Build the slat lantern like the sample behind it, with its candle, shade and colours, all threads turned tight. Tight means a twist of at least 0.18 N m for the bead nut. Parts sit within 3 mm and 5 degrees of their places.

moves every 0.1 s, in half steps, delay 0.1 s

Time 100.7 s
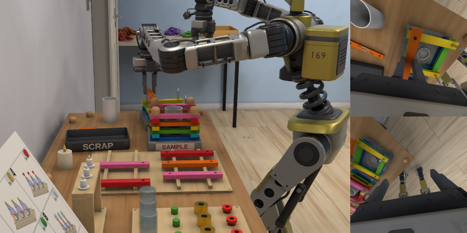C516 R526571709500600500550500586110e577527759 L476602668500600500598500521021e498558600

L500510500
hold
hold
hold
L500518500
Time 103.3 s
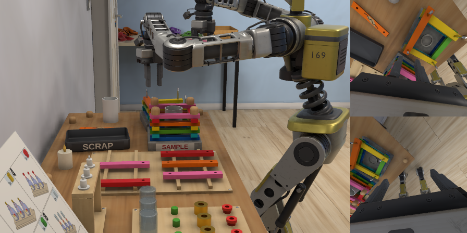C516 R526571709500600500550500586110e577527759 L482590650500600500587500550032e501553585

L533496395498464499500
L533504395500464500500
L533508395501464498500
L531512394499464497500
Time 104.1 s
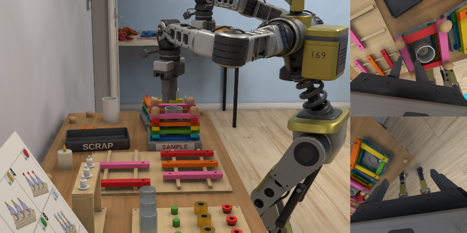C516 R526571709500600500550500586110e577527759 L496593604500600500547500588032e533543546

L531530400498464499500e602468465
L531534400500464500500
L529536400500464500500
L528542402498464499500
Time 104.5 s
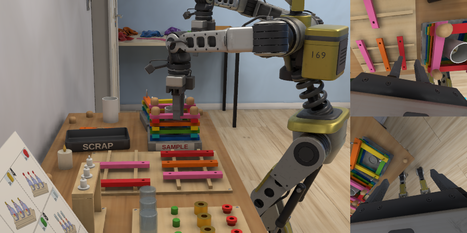C516 R526571709500600500550500586110e577527759 L503601579500600500518500598032e560533537

L528548408500466500500
L526554418500470500500
L522556429498476499500e530500499
L514548454498486499500
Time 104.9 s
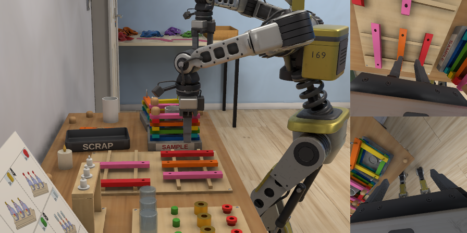C516 R526571709500600500550500586110e577527759 L509613561501600500495500600032e571530537

L506534479
L502518494
hold
hold
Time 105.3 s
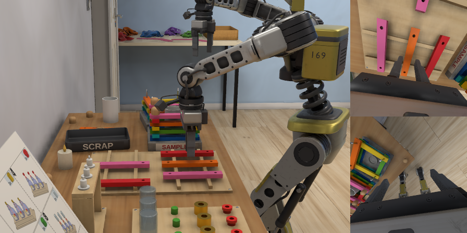C516 R526571709500600500550500586110e577527759 L510617558501600500493500600032e571531537

hold
L498516499
L498532499
L501538498
L500532500
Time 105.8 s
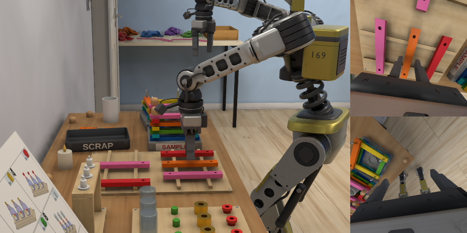C516 R526571709500600500550500586110e577527759 L509622558501600500493500600032e568532537

L500518500
hold
hold
L500500500500500500468
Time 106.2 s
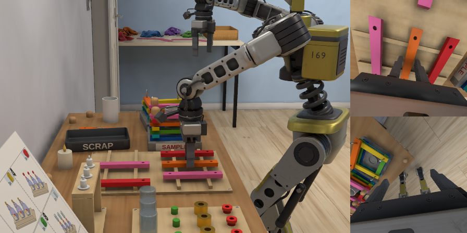C516 R526571709500600500550500586110e577527759 L510625558500600500493500600032e567532537

hold
hold
hold
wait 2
L500478500
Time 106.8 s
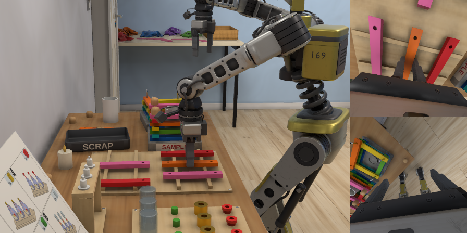C516 R526571709500600500550500586110e577527759 L510625558500600500493500600021e567532537

L501452503500502500500
L501434507500510500500e530494501
L500424517500520500500
L497424535502526501500
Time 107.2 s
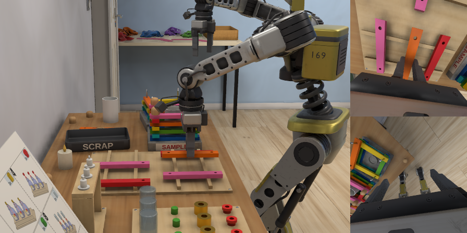C516 R526571709500600500550500586110e577527759 L510614559500600499499501600021e572530537

L498430555500530500500
L497440572500532500500
L496448587501534498500
L495458595501534498500
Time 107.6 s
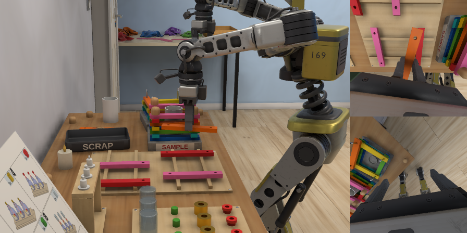C516 R526571709500600500550500586110e577527759 L509601570500600500518501598021e571529537

L496464597500534500500e430522502
L497472600502534501500e420530507
L496476602502534501500e406536514
L495482604501534498500
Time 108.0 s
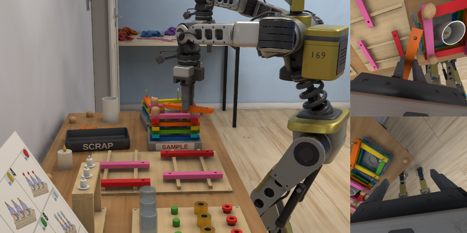C516 R526571709500600500550500586110e577527759 L508592594500600500546500589021e551536539

L495484604501534498500
L495488604500534500500
L495490605502534501500
L495494605502534501500
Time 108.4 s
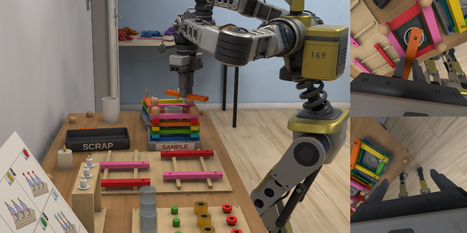C516 R526571709500600500550500586110e577527759 L508589616500600499568500574021e525546551

L497496606500536500500
L497500606500536500500e414530602
L497502606502534501500e430518606
L495504605502534501500e442504602
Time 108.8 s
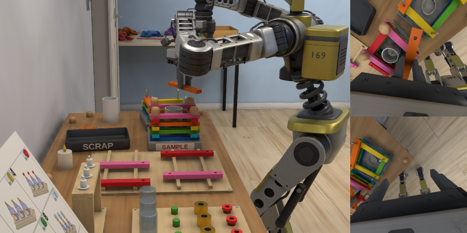C516 R526571709500600500550500586110e577527759 L507588639500600499585500553021e506553573

L497508604501536498500e453490602
L495514604502534501500e464486596
L497518600502532501500e474498593
L496526585502524501500e483510580
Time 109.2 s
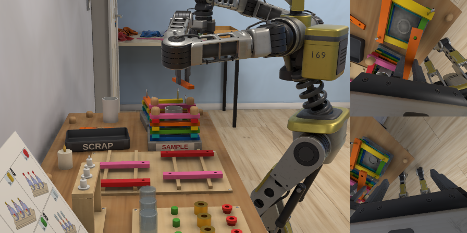C516 R526571709500600500550500586110e577527759 L506590660500600499594500533021e499551590

L498530566502512501500
L498530538502504501500
L500526515
L501518503
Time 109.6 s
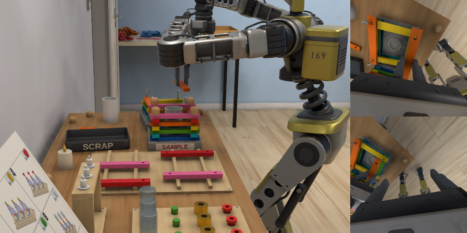C516 R526571709500600500550500586110e577527759 L505596674500600500598500521021e497554604

hold
hold
hold
L498506499
L498514499
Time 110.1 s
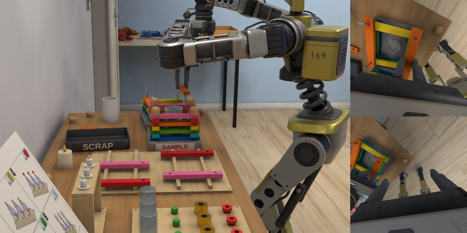C516 R526571709500600500550500586110e577527759 L506598674500600500598500521021e497555604

L501516498
L500516500
L500516500
L500516500
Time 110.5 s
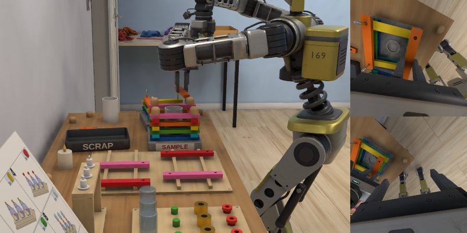C516 R526571709500600500550500586110e577527759 L505602674500600500598500522021e497557603

hold
hold
L500500500
hold
L500504500
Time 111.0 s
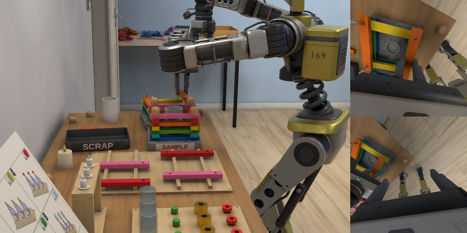C516 R526571709500600500550500586110e577527759 L505603674500600500598500521021e497557603

L500520500
L500536500498502499500
L500534500
L500524500500500500500
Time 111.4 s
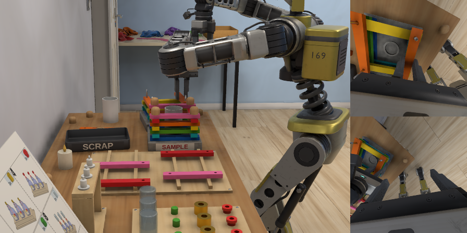C516 R526571709500600500550500586110e577527759 L505609674500600499598500521021e498560603

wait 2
L500502500
hold
L500502500500500500511
hold
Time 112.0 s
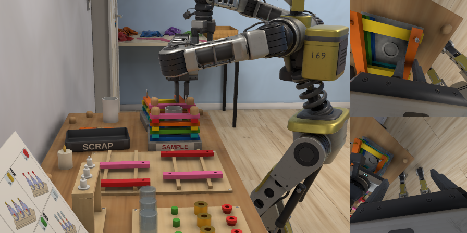C516 R526571709500600500550500586110e577527759 L505610674500600499598500521021e498561603

hold
hold
L500496500
L500478500500502500500
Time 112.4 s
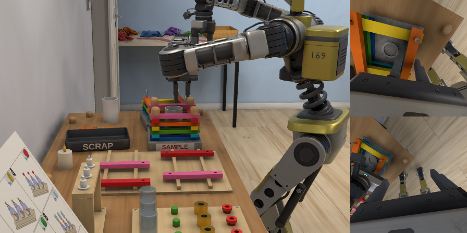C516 R526571709500600500550500586110e577527759 L505610674500600499598500521032e498561603

L500456500500506500500
L500436494500518500500
L501424486501528498500
L500422472501534498500
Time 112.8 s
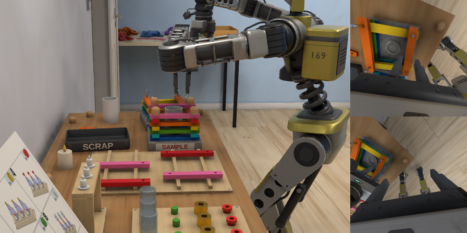C516 R526571709500600500550500586110e577527759 L506600673500600500599500512032e497557603

L500428457500536500500e501448460
L501440442499536502500e506444447
L503452432500536500500e512462436
L502466423500536500500
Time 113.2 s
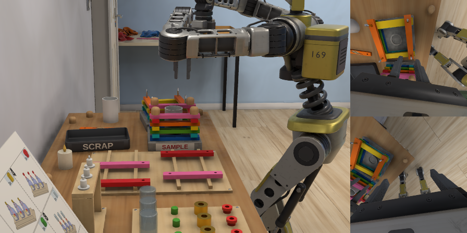C516 R526571709500600500550500586110e577527759 L506585663500600500599500485032e498547595

L503478417500536500500
L502490413498536499500
L502496415498536499500
L504504415500536500500
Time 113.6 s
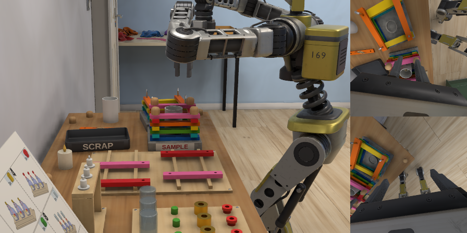C516 R526571709500600500550500586110e577527759 L506581642500600500589500455032e506545573

L504510415500536500500
L502514415498536499500
L502518415498536499500
L503522417500536500500
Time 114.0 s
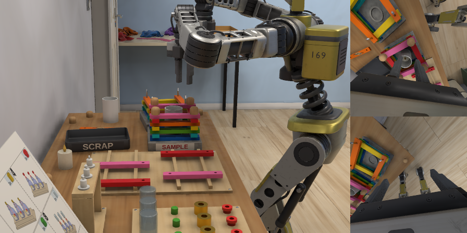C516 R526571709500600500550500586110e577527759 L507583626500600500576500435032e516545559

L502526419500536500500
L504530420500536500500
L503534422500538500500
L503536422500538500500
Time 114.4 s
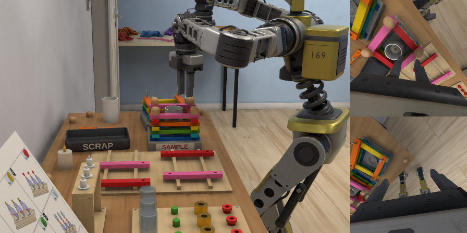C516 R526571709500600500550500586110e577527759 L507590606500600501553500415032e540542542

L502540423498536499500
L502544425497536501500
L502548430499538502500
L502554434500538500500e550492492
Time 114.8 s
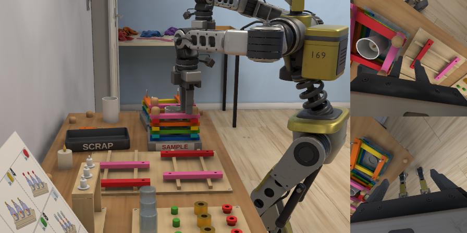C516 R526571709500600500550500586110e577527759 L508600590500600500528500404032e556537537

L500558440500534500500
L500562451500528500500
L503560465500520500500
L501546481499510502500
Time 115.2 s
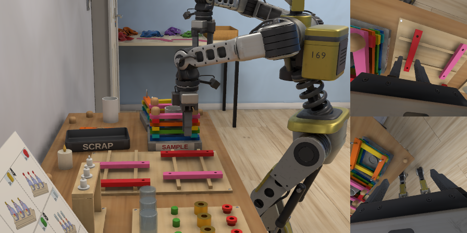C516 R526571709500600500550500586110e577527759 L508612580501600500509500400032e562536536

L501530492
L501514498
L500504500500500500500
hold
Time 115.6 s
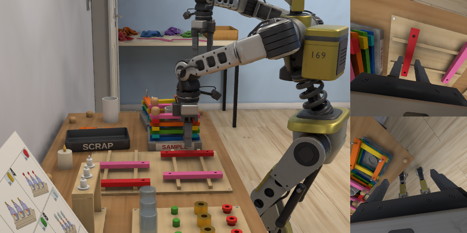C516 R526571709500600500550500586110e577527759 L508617578500600500506500400032e561536537

hold
L500516500
L500532500500498500500
L500536500
L500532500e487510501
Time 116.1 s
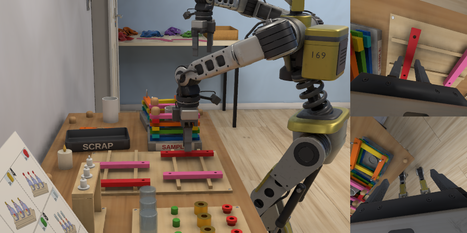C516 R526571709500600500550500586110e577527759 L508622578500600500507500400032e559536537

L500518500
hold
L500500500
L500500500500500500468
hold
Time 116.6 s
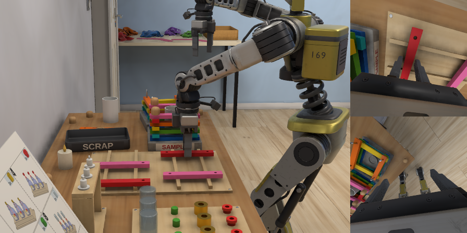C516 R526571709500600500550500587110e577527759 L508625578500600500507500400032e558537537

hold
hold
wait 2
L500476500
L499450502
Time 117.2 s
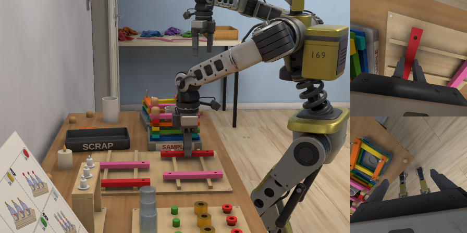C516 R526571709500600500550500586110e577527759 L508625578500600500507500400021e559537537

L500426504500498500500
L497408512e527500496
L494402526501496498500e504506500
L492406542501496498500e480512501
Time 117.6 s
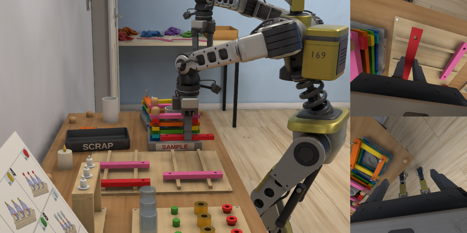C516 R526571709500600500550500586110e577527759 L508610579500600500508500400021e563536536

L489418560498496499500
L485432576500494500500
L482448590
L481462598501496498500
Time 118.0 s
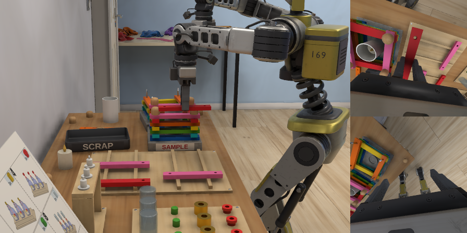C516 R526571709500600500550500586110e577527759 L506592591500600500511500401021e554539538

L481476602500494500500
L480486604500494500500
L480494604500496500500
L480502604500496500500
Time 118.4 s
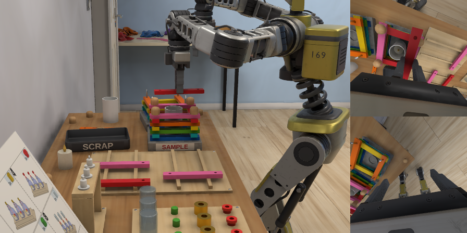C516 R526571709500600500550500586110e577527759 L501585616500600499515499401021e523545552

L480510604502496501500
L480516604502496501500
L482522600500496500500e437518593
L483528597500496500500e449514590
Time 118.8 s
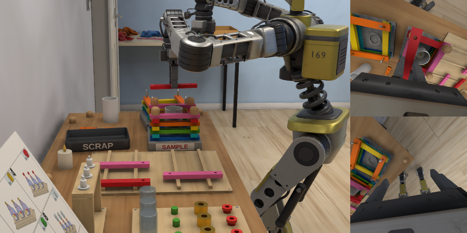C516 R526571709500600500550500586110e577527759 L497587636500600500518500402021e510549567

L485532587502496501500e463512578
L488534568
L491532539
L497528514
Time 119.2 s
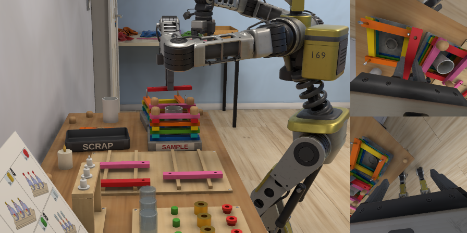C516 R526571709500600500550500586110e577527759 L494595656501600500521499402021e501553586

L499516502
hold
hold
L500506500
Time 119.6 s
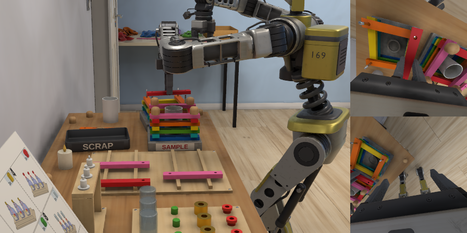C516 R526571709500600500550500587110e577527759 L494598656501600500521500402021e501554586

L500514500
L500518500
L500516500
L500516500
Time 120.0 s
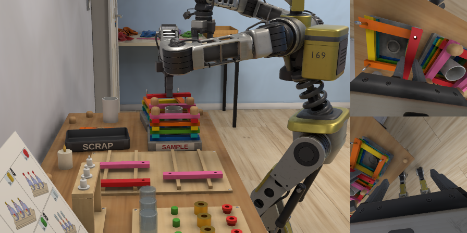C516 R526571709500600500550500586110e577527759 L494601656501600500521500402021e501556585

L500516500
L500510500
hold
hold
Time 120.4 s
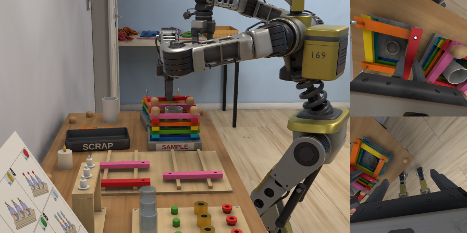C516 R526571709500600500550500586110e577527759 L494603656500600500521500402021e501556585

L500510500
L500520500500498500500
L500520500
L500514500
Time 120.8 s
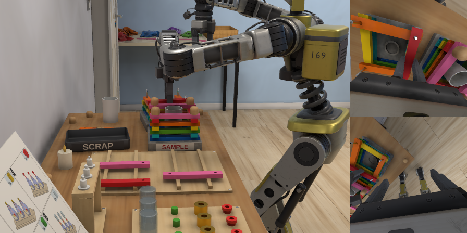C516 R526571709500600500550500586110e577527759 L494606656501600500522500402021e502558585

L500508500
hold
hold
L500502500500500500511
hold
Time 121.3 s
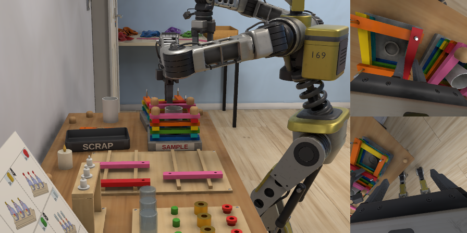C516 R526571709500600500550500586110e577527759 L494607656500600500522500402021e502558585

hold
hold
L502488501
L500466500500498500500
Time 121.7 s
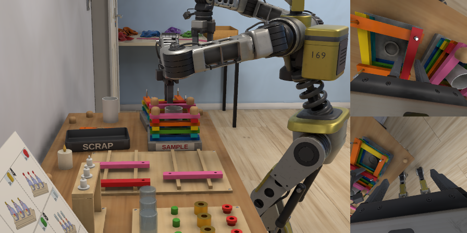C516 R526571709500600500550500586110e577527759 L494607656500600500522500402032e502558585

L500448496500490500500
L498444488500476500500
L494448476500466500500
L491456464500462500500
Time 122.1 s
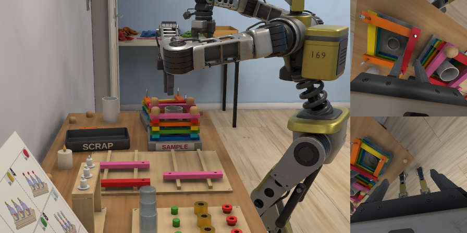C516 R526571709500600500550500586110e577527759 L493595654500600500537500407032e502554583

L490464455500462500500
L489472446498462499500
L488478444498462499500
L487486441500464500500
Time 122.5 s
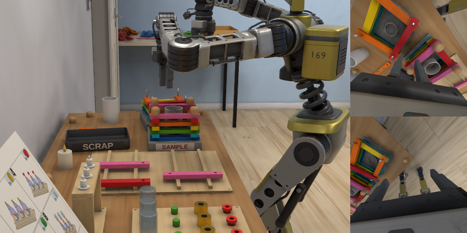C516 R526571709500600500550500586110e577527759 L491589644500600500559500419032e504551577

L487490441500464500500
L487494441500462500500
L487498441500462500500
L486500438500462500500
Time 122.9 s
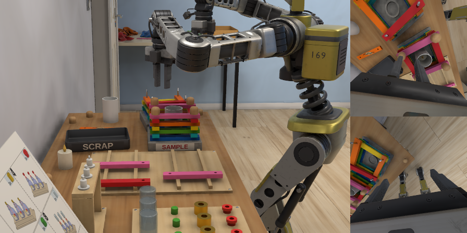C516 R526571709500600500550500586110e577527759 L488587630500600500582500442032e512549564

L486500438498462499500
L487502441498464499500
L487504441500464500500
L487506441500462500500
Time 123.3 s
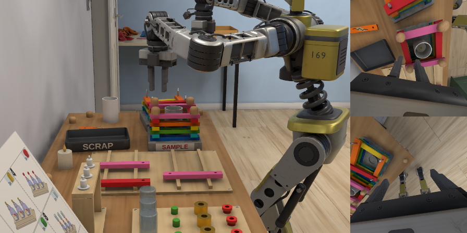C516 R526571709500600500550500586110e577527759 L485587618500600500593500464032e518547557

L486506438500462500500
L485508440500462500500
L487508441500462500500
L487510441500462500500
